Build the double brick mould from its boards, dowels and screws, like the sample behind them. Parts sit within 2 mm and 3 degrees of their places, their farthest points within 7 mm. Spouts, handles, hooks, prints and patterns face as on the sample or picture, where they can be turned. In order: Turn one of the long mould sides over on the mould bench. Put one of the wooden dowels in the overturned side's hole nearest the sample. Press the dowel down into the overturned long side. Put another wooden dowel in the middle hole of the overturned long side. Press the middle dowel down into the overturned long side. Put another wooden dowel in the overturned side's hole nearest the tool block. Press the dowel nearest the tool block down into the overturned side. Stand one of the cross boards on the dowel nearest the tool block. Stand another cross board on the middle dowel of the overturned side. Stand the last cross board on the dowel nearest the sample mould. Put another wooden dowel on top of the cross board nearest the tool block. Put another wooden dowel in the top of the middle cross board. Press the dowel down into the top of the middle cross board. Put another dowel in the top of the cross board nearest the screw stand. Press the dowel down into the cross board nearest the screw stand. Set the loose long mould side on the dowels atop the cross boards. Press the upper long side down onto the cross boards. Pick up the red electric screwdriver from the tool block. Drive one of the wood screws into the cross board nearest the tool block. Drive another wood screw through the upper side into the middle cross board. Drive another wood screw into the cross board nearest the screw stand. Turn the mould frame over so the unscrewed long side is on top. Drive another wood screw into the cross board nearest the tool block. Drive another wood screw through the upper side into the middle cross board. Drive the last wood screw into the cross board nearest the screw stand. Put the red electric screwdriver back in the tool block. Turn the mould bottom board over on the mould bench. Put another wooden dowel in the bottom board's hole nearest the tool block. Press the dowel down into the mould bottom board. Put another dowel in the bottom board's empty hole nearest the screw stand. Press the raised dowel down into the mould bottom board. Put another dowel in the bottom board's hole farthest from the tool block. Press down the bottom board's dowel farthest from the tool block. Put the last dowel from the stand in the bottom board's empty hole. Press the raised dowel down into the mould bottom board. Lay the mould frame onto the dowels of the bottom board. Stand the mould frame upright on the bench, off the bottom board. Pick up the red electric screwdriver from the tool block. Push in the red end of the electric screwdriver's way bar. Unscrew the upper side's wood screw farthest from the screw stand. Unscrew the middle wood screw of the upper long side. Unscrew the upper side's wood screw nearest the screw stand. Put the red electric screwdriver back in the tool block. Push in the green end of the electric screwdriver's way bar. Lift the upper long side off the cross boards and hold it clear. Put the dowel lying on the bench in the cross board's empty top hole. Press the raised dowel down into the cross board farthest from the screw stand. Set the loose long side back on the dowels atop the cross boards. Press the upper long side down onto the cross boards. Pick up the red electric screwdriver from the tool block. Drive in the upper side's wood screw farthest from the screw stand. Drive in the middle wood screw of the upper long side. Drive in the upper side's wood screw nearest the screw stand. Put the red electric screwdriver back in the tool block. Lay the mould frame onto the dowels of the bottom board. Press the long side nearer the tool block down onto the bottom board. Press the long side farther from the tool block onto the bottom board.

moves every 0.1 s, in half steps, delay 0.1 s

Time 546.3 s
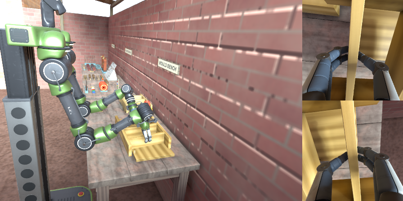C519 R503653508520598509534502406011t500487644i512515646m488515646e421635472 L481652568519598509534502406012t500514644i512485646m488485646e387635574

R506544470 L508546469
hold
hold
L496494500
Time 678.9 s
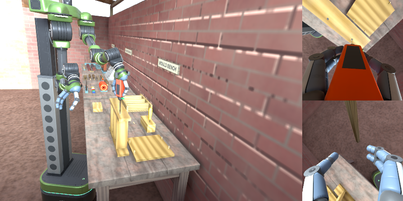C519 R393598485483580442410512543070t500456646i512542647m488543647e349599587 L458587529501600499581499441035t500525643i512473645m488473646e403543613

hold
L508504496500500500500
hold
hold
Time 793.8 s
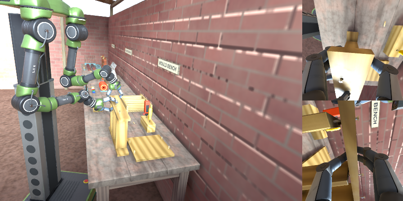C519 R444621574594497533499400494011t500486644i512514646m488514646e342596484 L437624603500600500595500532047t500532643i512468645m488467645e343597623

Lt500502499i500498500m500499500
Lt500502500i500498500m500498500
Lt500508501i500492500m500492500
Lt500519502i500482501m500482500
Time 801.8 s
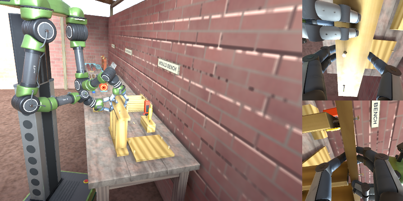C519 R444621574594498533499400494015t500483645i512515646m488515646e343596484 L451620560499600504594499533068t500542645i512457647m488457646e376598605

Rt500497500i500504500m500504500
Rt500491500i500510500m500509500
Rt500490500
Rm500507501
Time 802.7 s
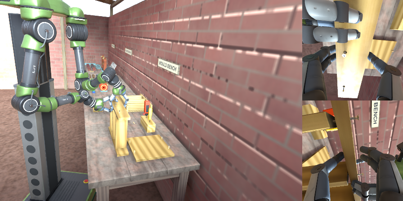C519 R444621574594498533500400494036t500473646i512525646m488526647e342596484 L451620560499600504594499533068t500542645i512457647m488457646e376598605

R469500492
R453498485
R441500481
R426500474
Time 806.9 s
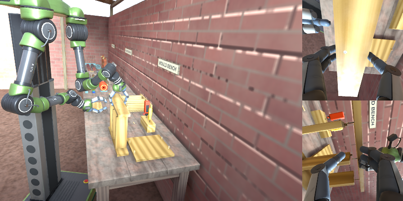C519 R423622567593499538501400496036t500473646i512525646m488526647e343590466 L451612560498600503595501532068t500542645i512457647m488457646e379598603

R425514482488472503500 L508438528500492500500
R425512482488472503500 L521450557500482500500
R429512484488474503500 L531468586500474500500
R449508491492482500500 L538480608500468500500
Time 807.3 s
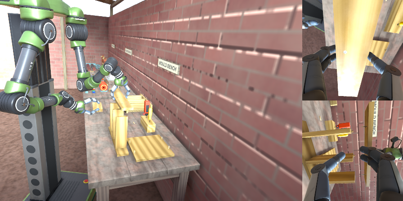C519 R410624564585504552503400503036t500473646i512525646m488526647e348584454 L455604568498600502591501541068t500542645i512457647m488457646e383597602

R474504498496490500500 L541484616500466500500
R490500503 L541486614502468500500
L538486608502468500500
L534488596502472500500
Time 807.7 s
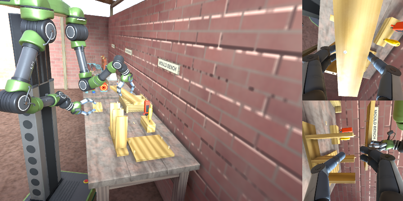C519 R407625564583505556503400505036t500473646i512525646m488526647e351582451 L461602585497600502583501556068t500542645i512457647m488457646e385597605

L529488580502476500500
L517492553502484500500
hold
hold
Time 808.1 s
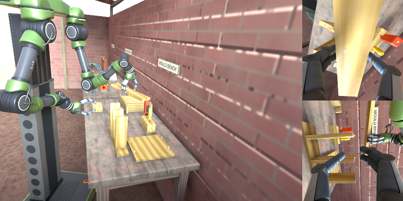C519 R407625564583505556503400505036t500473646i512525646m488526647e351582451 L466601598497600502575501567068t500542645i512457647m488457646e389596607

hold
hold
hold
hold
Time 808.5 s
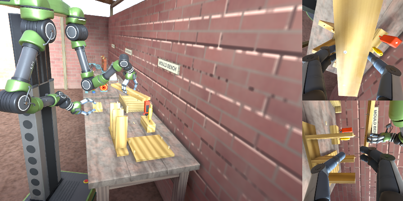C519 R407625564583505556503400505036t500473646i512525646m488526647e351582451 L466601598497600502574501567068t500542645i512457647m488457646e389596607

hold
B500501501
B500502501
L498496502 B501502501
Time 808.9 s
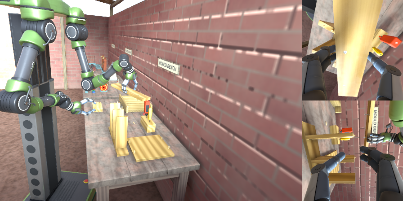C519 R407625564583505556503400505036t500473646i512525646m488526647e351582452 L466601599497600502574501567068t500542645i512457647m488457646e389596608

B501502501
B501503502
B500504502
B500503502
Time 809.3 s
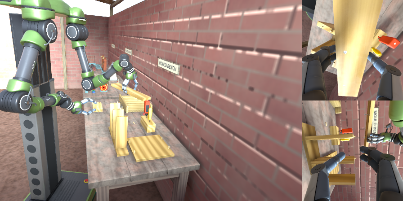C519 R408625566583505556503400505036t500473646i512525646m488526647e351582453 L467601600497600502574501567068t500542645i512457647m488457646e389596609

B501503502
B501504502
B501505502
B501504503
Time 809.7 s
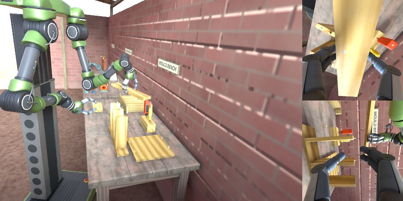C519 R408625568582505557503400505036t500473646i512525646m488526647e353582454 L466601602497600502573501568068t500542645i512457647m488457646e389596611

B501504503
B501505503
B501505503
B501505503
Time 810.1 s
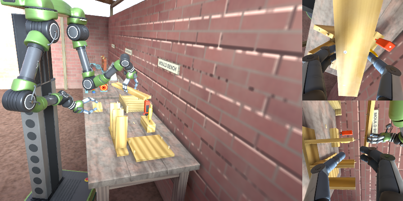C519 R408625570582505557503400505036t500473646i512525646m488526647e354582456 L467601606497600502573501568068t500542645i512457647m488457646e389596613

B501505503
B501506503
B501505503
B501505503
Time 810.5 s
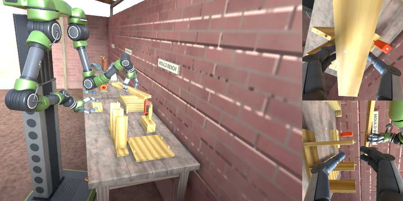C519 R409625573581505558503400505036t500473646i512525646m488526647e356582459 L467601609497600502572501569068t500542645i512457647m488457646e389596616

B501505504
B501506504
B501506503
B501505503
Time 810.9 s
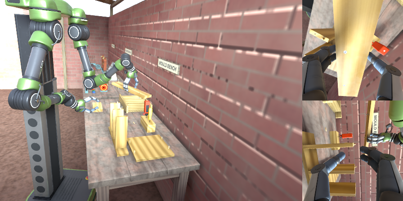C519 R409625576581505559503400505036t500473646i512525646m488526647e357582461 L467601613497600502571501570068t500542645i512457647m488457646e389596618

B501505503
B501505503
B501505503
B501504503
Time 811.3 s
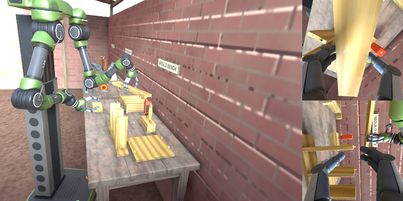C519 R410625579580505560503400505036t500473646i512525646m488526647e359582464 L467601616497600502571501571068t500542645i512457647m488457646e389596622

B501504502
B500504502
B500504502
B501504502
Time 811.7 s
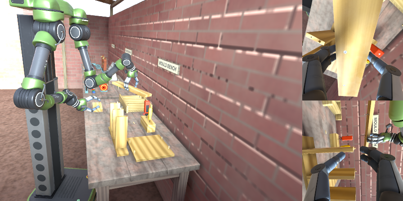C519 R410625581580505560503400505036t500473646i512525646m488526647e360582465 L467601619497600502570501571068t500542645i512457647m488457646e389596623

B501504502
B501503502
B500502502
B500502502
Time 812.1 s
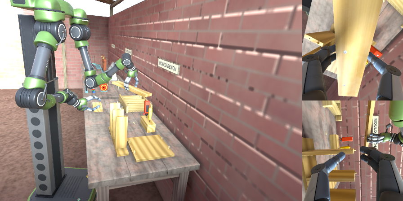C519 R410625583579505561502400505036t500473646i512525646m488526647e361582467 L467601621497600502570501571068t500542645i512457647m488457646e389596625

hold
B501502501
hold
hold
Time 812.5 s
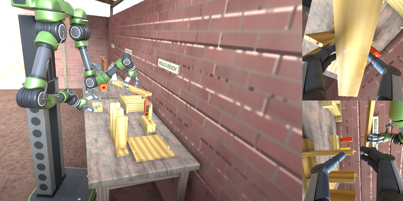C519 R410625584579505561502400505036t500473646i512525646m488526647e362582468 L467601622497600502570501572068t500542645i512457647m488457646e389596626

hold
hold
B500501500
hold
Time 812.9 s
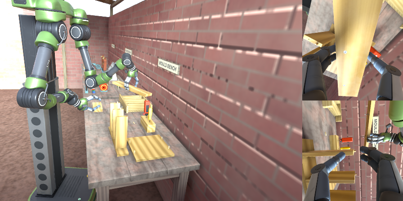C519 R411625584579505561502400505036t500473646i512525646m488526647e362582468 L467601622497600502570501572068t500542645i512457647m488457646e389596626

B500501501
B500502501
B500502501
B501502501
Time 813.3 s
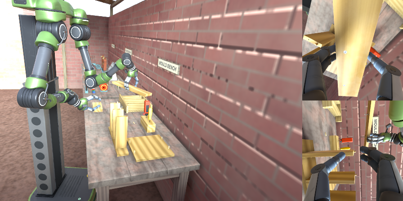C519 R410625585579505561502400505036t500473646i512525646m488526647e362582469 L467601623497600502570501572068t500542645i512457647m488457646e389596627

B501503502
B501503502
B500503502
B500504502
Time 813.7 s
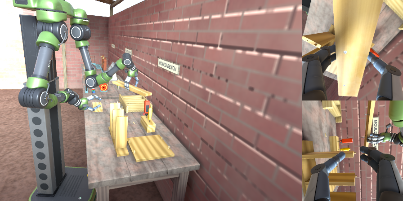C519 R411625586579505562502400505036t500473646i512525646m488526647e363582470 L467601625497600502569501572068t500542645i512457647m488457646e389596628

B501504503
B501504503
B501504503
B501505502
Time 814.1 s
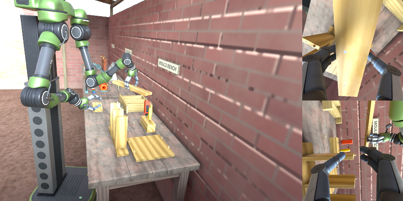C519 R411625589578505562502400505036t500473646i512525646m488526647e364582472 L467601628497600502569501573068t500542645i512457647m488457646e389596630

B501505503
B501505503
B501505503
B501505503
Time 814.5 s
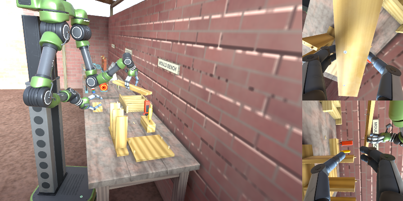C519 R411625591578505563502400505036t500473646i512525646m488526647e365582474 L467601631497600502568501573068t500542645i512457647m488457646e389596633

B501505503
B501506503
B501506503
B501505504
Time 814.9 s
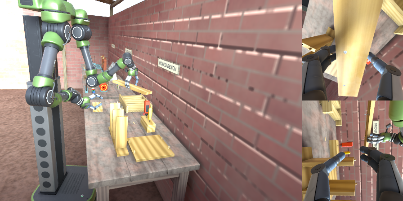C519 R412625594577505564502400505036t500473646i512525646m488526647e366582476 L467601634497600502567501574068t500542645i512457647m488457646e389596635

B501505504
B501505503
B501505503
B501505503
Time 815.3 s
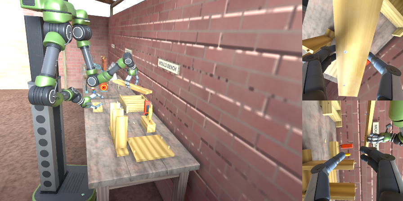C519 R412625598576505564502400505036t500473646i512525646m488526647e368582479 L467601638497600502566501575068t500542645i512457647m488457646e389596639

B501505503
B501505503
B501505503
B501505502
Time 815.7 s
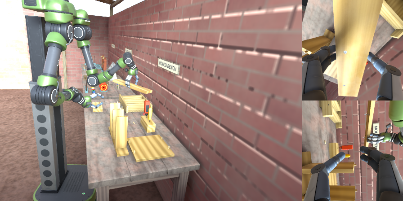C519 R412625600576505565502400505036t500473646i512525646m488526647e369582481 L467601641497600502566501575068t500542645i512457647m488457646e389596641

B501504502
B500503502
B500503502
B501503502
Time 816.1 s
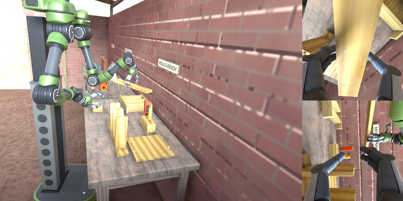C519 R412625602575505565502400505036t500473646i512525646m488526647e370582483 L467601644497600502565501576068t500542645i512457647m488457646e389596643

B501503502
B500503502
hold
B501502501
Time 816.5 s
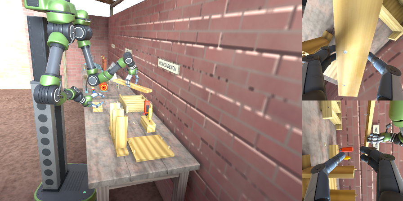C519 R412625604575505566502400505036t500473646i512525646m488526647e371582485 L467601646497600502565501576068t500542645i512457647m488457646e389596644

hold
hold
hold
hold
